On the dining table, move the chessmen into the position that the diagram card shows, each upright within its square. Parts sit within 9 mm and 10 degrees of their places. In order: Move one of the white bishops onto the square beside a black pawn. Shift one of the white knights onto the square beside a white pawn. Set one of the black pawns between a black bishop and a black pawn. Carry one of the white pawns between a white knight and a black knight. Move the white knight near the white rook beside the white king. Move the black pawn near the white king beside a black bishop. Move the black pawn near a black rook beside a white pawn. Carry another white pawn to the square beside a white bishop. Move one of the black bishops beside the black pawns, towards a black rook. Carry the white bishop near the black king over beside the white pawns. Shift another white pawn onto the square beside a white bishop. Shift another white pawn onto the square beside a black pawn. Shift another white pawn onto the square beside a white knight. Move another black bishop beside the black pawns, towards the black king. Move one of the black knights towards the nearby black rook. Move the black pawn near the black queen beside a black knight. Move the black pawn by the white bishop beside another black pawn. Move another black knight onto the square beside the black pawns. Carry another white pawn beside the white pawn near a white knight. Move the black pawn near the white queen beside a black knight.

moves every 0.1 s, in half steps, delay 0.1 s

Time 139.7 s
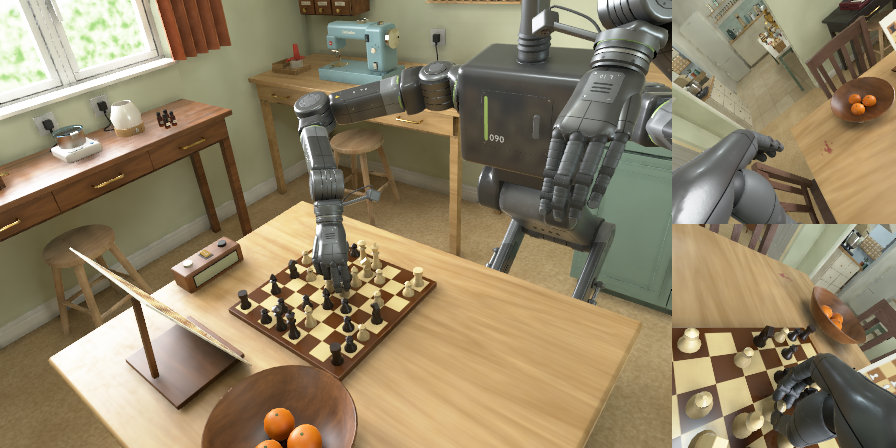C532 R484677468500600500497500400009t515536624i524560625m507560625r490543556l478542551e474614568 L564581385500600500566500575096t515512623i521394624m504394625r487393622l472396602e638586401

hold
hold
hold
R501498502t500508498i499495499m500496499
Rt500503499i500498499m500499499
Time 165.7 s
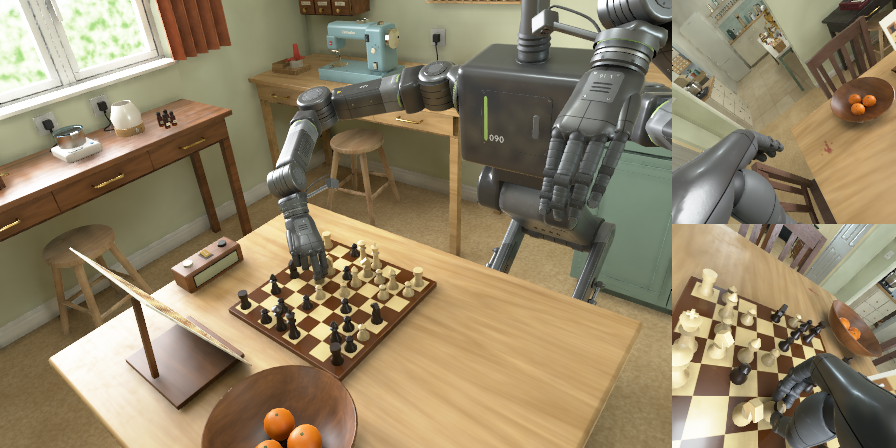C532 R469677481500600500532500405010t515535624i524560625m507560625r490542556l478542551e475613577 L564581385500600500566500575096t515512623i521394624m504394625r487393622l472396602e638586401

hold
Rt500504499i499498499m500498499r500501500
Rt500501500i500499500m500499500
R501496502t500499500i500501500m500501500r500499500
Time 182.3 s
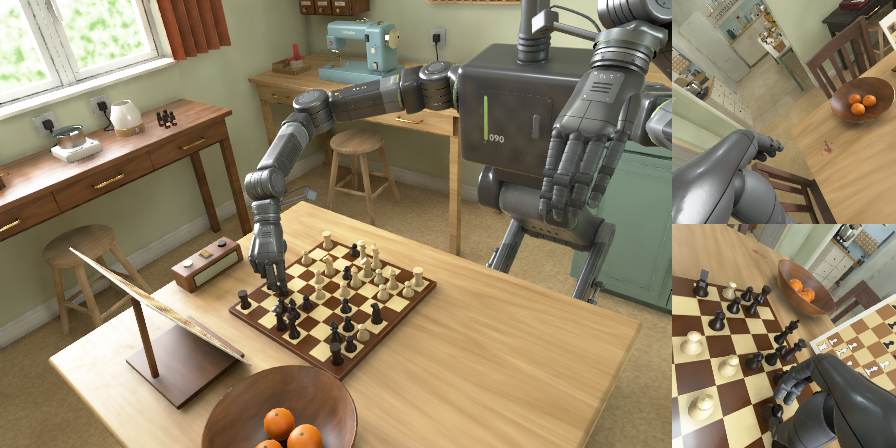C532 R450674473500600500496500400021t514528624i524565626m506565625r490541560l478540554e473610569 L564581385500600500566500575096t515512623i521394624m504394625r487393622l472396602e639586401

R564468517500526500500l501499504
R585482521500534500500r500499505
R598492523500536500500r500500502l500501503
R596494522500538500500r500500501l500500502
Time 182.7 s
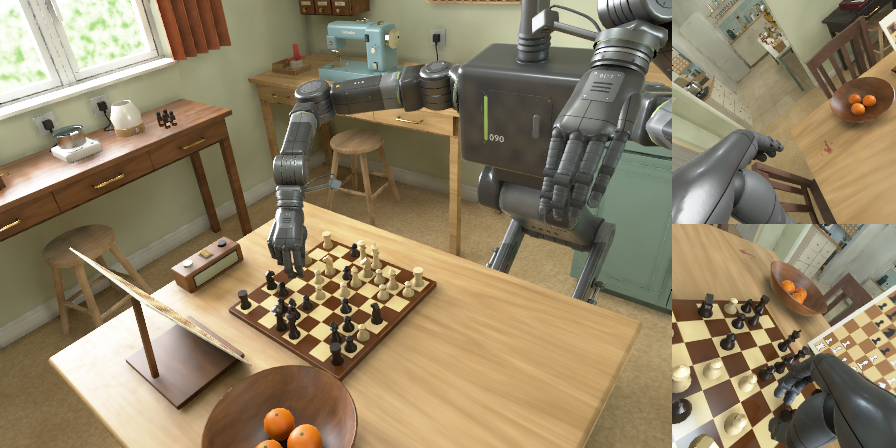C532 R462670476500600500479500402022t515528624i524566625m506566625r490540565l479539558e474607576 L564581386500600500566500575096t515512623i521394624m504394625r487393622l472396602e639586401

R595496524500538500500r500500501
R591498523500538500500e501504504
R576506518500532500500
R555514512501522498500
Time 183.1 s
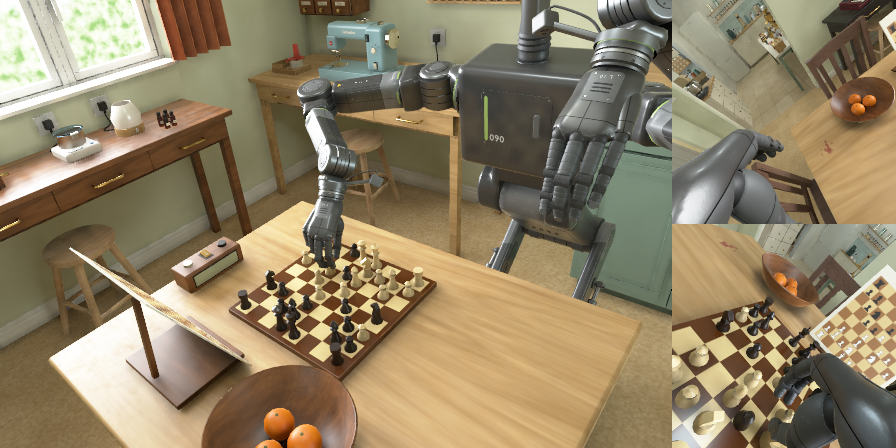C532 R482670482499600500452500412022t515528624i524566625m506566625r490540566l479539560e475608579 L564581385500600500566500575096t515512623i521394624m504394625r487393622l472396602e638586401

R529512507501512498500
R512506503
hold
hold
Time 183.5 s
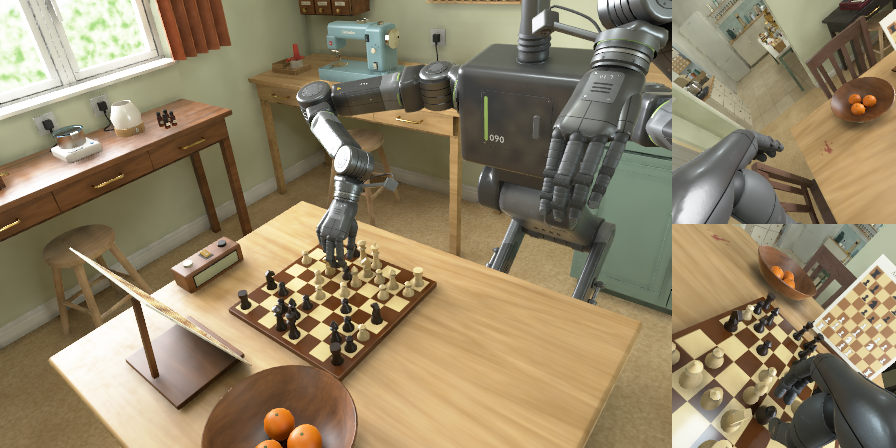C532 R486672482500600500448500415022t515528624i524566625m506566625r490540566l479539560e475610578 L564581385500600500566500575096t515512623i521394624m504394625r487393622l472396602e638586401

hold
R502516501t500504500i500495500m500496500
R502532501t500509500
R502532501t500506501i500495500m500496500
R500516500i500495500m500495500
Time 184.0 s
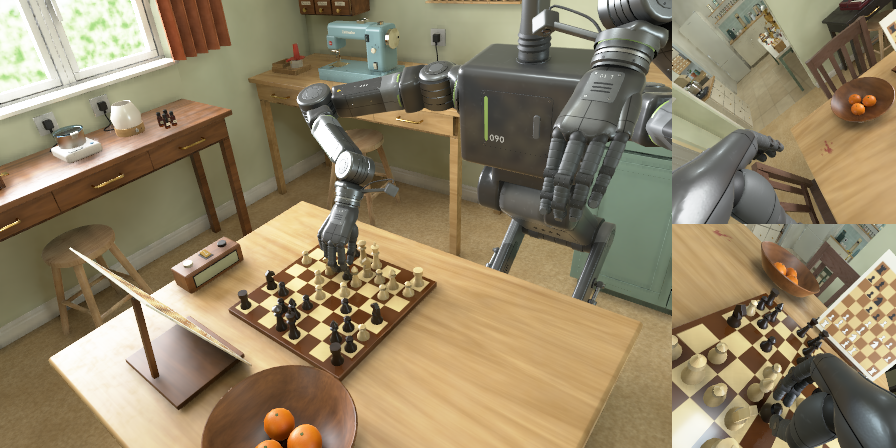C532 R486677482500600500448500415012t515534624i524561626m506562625r490540566l479539560e475612577 L564581385500600500566500575096t515512623i521394624m504394625r487393622l472396602e638586401

Rt500498500i500495500m500498500
R501498502t501504498i500498499r500500499l500500499
R501490502t502510497i499498499m500499499r500500497l500501498
R500480500t502512497m500498499l501500497
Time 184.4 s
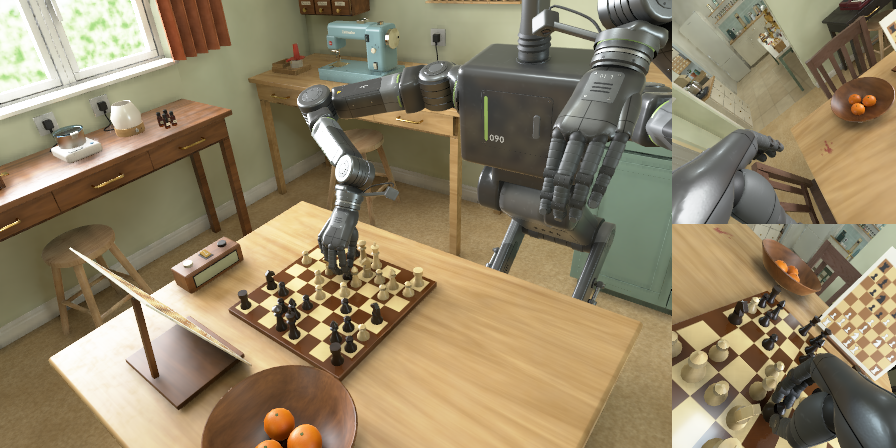C532 R486677482500600500448500415011t515534624i524559626m506560625r490540566l478539559e475612577 L564581385500600500566500575096t515512623i521394624m504394625r487393622l472396602e638586401

R498454493498496499500t501508498i499497499r500500497l501501497
R497436489498494499500i499495498m500496498r500500497
R498448491r500500497l501500498
R501478496r500500497l500500498
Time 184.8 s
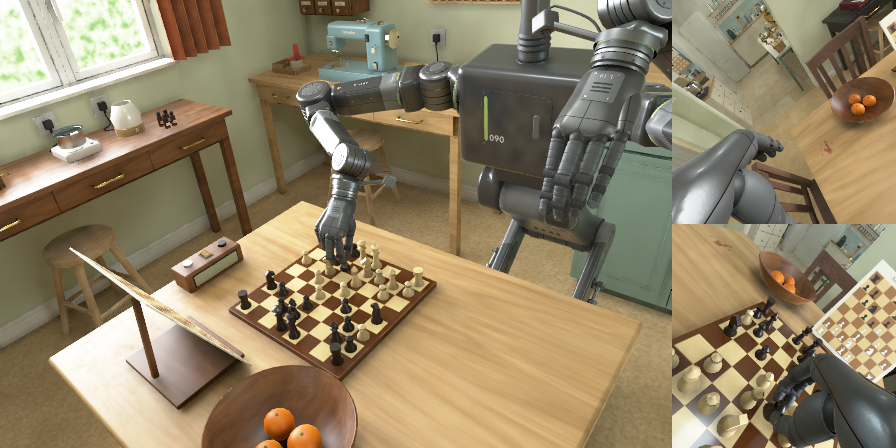C532 R486667481500600499450500413009t515536624i524560625m506560625r490540561l479540556e475609578 L564581385500600500566500575096t515512623i521394624m504394625r487393622l472396602e638586401

hold
Rt500508498r500500497l500500498
Rl500501498
R497494491500494500500r500501498l500501498
